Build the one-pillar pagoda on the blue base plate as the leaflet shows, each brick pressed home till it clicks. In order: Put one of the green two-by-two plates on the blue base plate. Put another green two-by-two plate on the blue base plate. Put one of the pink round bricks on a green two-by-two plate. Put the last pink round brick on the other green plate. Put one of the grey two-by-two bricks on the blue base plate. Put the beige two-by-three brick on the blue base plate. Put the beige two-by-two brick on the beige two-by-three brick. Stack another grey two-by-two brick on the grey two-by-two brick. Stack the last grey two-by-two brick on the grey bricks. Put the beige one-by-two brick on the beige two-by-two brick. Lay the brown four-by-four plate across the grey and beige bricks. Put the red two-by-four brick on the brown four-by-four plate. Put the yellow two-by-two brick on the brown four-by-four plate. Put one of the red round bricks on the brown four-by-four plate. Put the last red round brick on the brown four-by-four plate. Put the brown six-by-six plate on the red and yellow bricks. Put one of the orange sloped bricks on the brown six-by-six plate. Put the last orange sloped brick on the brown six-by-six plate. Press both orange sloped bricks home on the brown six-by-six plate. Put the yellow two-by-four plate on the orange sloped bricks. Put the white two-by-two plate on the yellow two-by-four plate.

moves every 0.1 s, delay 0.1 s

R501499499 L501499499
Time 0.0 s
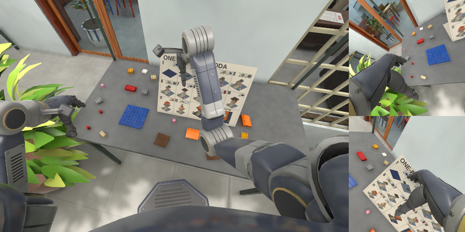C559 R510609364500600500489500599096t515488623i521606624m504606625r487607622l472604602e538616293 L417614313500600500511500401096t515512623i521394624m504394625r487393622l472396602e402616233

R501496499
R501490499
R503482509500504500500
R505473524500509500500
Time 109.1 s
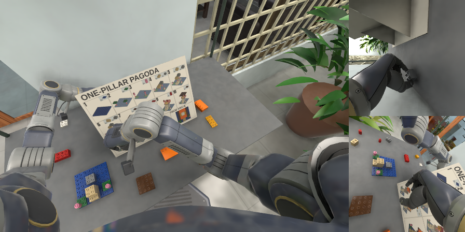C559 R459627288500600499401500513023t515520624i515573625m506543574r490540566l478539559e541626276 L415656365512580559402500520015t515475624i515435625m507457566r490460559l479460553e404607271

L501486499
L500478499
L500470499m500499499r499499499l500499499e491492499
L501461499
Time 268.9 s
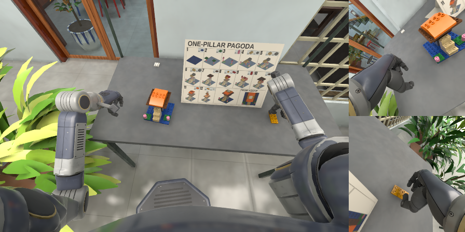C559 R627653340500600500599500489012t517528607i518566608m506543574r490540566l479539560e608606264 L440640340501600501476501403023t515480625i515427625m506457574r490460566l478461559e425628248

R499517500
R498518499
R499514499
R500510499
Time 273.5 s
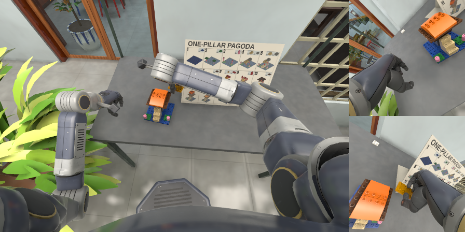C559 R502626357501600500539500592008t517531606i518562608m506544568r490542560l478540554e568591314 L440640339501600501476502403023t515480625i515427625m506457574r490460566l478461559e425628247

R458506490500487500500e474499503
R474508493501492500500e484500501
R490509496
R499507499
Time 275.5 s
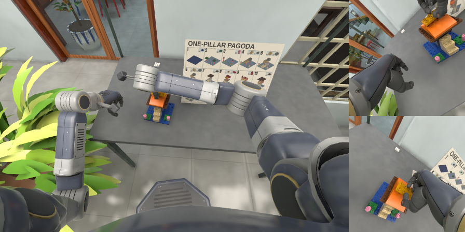C559 R486630354501600501523499597008t517531606i518562608m506544568r490542560l478540554e557591316 L440640339501600501476502403023t515480625i515427625m506457574r490460566l478461559e425628247

R500503497
R500503497500500501500
R500502498
R502501499
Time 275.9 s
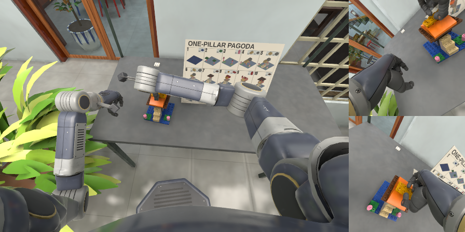C559 R486631353499600500523500597008t517531606i518562608m506544568r490542560l478540554e557592315 L440640339501600501476502403023t515480625i515427625m506457574r490460566l478461559e425628247

hold
R501500500
R500500501
R499500500
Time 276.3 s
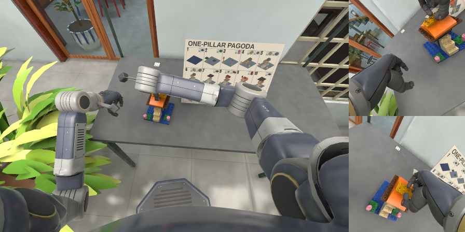C559 R486632353499600500523500597008t517531606i518563608m506544568r490542560l478540554e557592315 L440640339501600501476502403023t515480625i515427625m506457574r490460566l478461559e425628247

R498500499
R499500497
R501500496
R503500498
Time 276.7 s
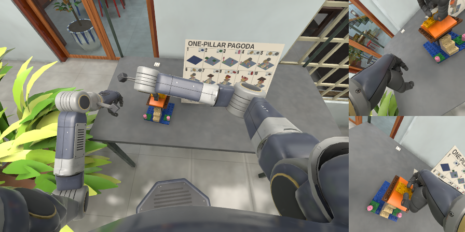C559 R485632353499600500523500597008t517531606i518563608m506544568r490542560l478540554e557592315 L440640339501600501476502403023t515480625i515427625m506457574r490460566l478461559e425628247

R504500500
R502500501
R500501501
R500506500499500500500
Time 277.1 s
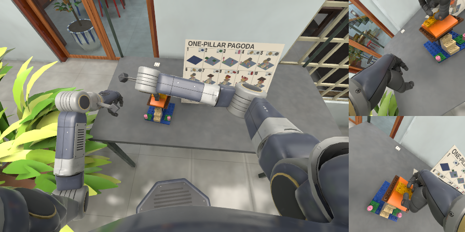C559 R486632353499600500523500597008t517531606i518563608m506544568r490542560l478540554e557592315 L440640340501600501476502403023t515480625i515427625m506457574r490460566l478461559e425628248

R500511498498500500500
R501516498497500500500
R501520498496500499500t501502500
R502519498496500499500m500500499r500500499l501500499
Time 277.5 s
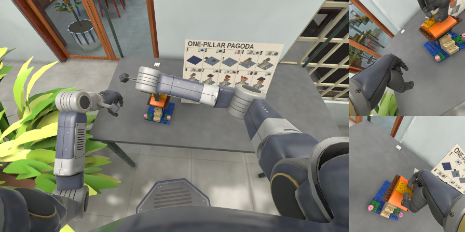C559 R486633354499600499524502597008t517531605i518563606m506544568r490542560l478540554e557593316 L440640340501600502477502403023t515480625i515427625m506457574r490460566l478461559e425628248

Rt501503500i501495501m500500498
R501514498498500499500r500501498l500501499
R501509498499500499500m500500498l500501499
R500504498501500499500i500495501e500498501
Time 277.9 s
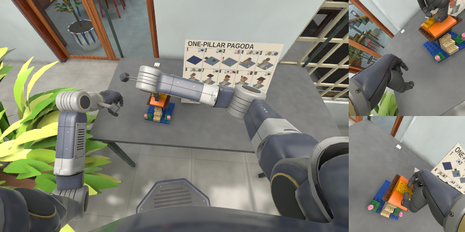C559 R486633354498600498524502597008t517531605i518564605m506544566r490542558l478541553e557593316 L440640340501600502476502403023t515480625i515427625m506457574r490460566l478461559e425628249

R500500499502500499500
R500500498
Rr500500499
R500501498
hold
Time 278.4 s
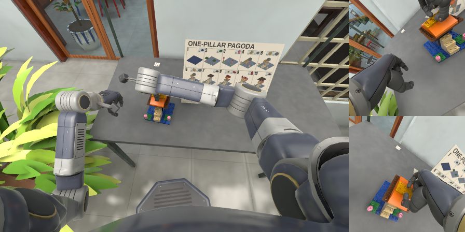C559 R486633353499600500524500597008t517531606i518563607m506544565r490542558l478541553e557592315 L440640340501600501476502403023t515480625i515427625m506457574r490460566l478461559e425628247

Rt501502499i501497499 L501498497
R500500498t500501500i500499500 L501494490
Rt500499500i500501500 L502488481
R500499499t500497500i500502500 L503480472
R500498499t500497500i500503500 L504474466
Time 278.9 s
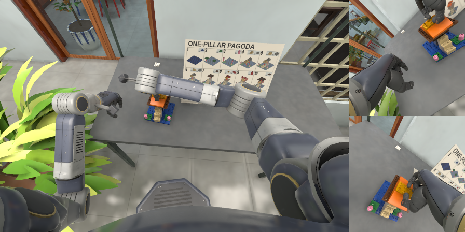C559 R486633353499600500524500597008t517531606i518563607m506544565r490542557l478541553e557592315 L440637335501600502476502403023t515480625i515427625m506457574r490460566l478461559e427629245

R500493499 L503475468
R501487499501499500500m500499504r500500502l500500502 L502479476
R501481503501494500500m500500506 L501488487
R502478507500488500500m500500506r500498506l501497504 Le494499501
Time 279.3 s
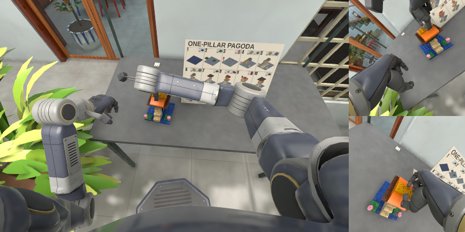C559 R486630353499600500523500597012t517528606i518566607m506544566r490542558l478541553e557591316 L441627323501600502477502403023t515480625i515427625m506457574r490460566l478461559e430630242

R503478510499481500500m500500505l501498503
R503479512500476500500r500500503l500500503e523487503
R503479512500474501500m500500502r500500502l500500503e524487502
R503480512500475501500r500500502l500500502 L501499499
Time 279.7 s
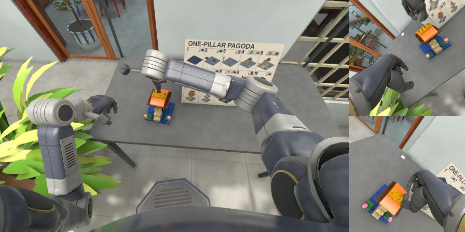C559 R487621358500600500497500600012t517528606i518566607m506543573r490541563l479539557e564586317 L441626322501600502476502403023t515480625i515427625m506457574r490460566l478461559e429629242

R503480511500479500500
R502482508500484500500r500500501l500500501
R501488503500491500500
hold
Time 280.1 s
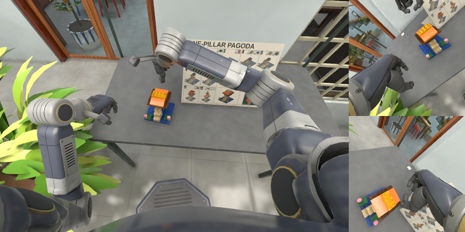C559 R487612362500600499465500594012t517528606i518566607m506544574r490541565l478539559e570582318 L441626322501600501476502403023t515480625i515427625m506457574r490460566l478461559e428629242

hold
hold
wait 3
R500501499 L501499499
hold
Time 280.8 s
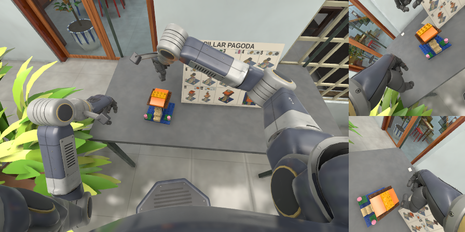C559 R487611363500600499463500593012t517528606i518566607m506544574r490541566l478539560e571581318 L441626322501600501476502403023t515480625i515427625m506457574r490460566l478461559e428629243

hold
R501499499
hold
B507501505
B518504514
B530507523
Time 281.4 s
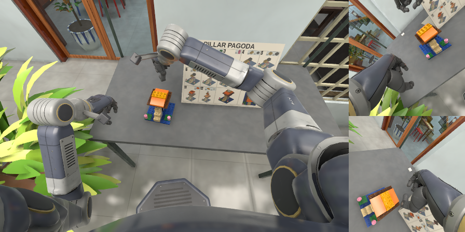C559 R487611363499600500463500593012t517528606i518566607m506544574r490541566l478539560e569582321 L441625323501600502476502403023t515480625i515427625m506457574r490460566l478461559e427629245

B539510529
B546512534
B549513537
B548512537
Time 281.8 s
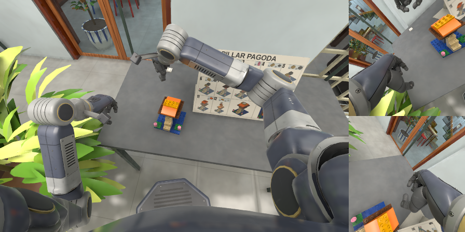C559 R487612363499600499463500593012t517528606i518566607m506544574r490541566l478539560e570582318 L441626322501600501476501403023t515480625i515427625m506457574r490460566l478461559e428629243

B543511534
L501499497 B535509528
B525507520
B514504511
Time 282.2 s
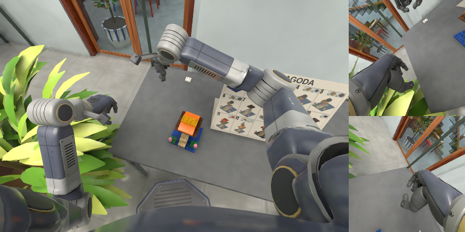C559 R488612362500600499463501593012t517528606i518566607m506544574r490541566l478539560e571581316 L442626321501600501476501403023t515480625i515427625m506457574r490460566l478461559e429629241

hold
hold
hold
hold
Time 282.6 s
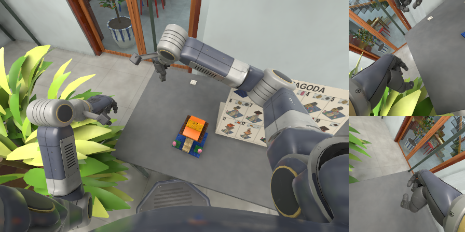C559 R487611362500600500463500593012t517528606i518566607m506544574r490541566l478539560e571581318 L442626322501600502476502403023t515480625i515427625m506457574r490460566l478461559e429629243

hold
hold
hold
hold
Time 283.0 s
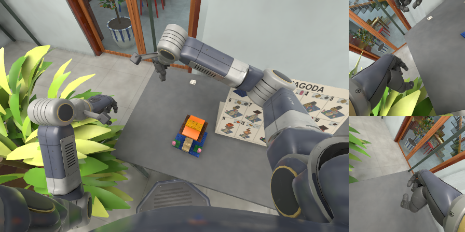C559 R487611363500600499463501593012t517528606i518566607m506544574r490541566l478539560e571581317 L442626322501600501476501403023t515480625i515427625m506457574r490460566l478461559e429629242

hold
hold
R509512507500504500500
R519524516500510500500
